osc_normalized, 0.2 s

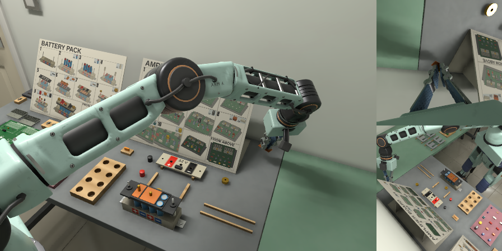R 781 -48 78, 29 34 -90, -76 64 0, 6. Base. Camera 81 -350 675, 58 55 -59, 70 -72 2

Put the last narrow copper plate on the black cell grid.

[-0.241, -0.030, 0.185, -0.007, -0.004, 0.324, 1.00, 0.000, 0.000, 0.000]
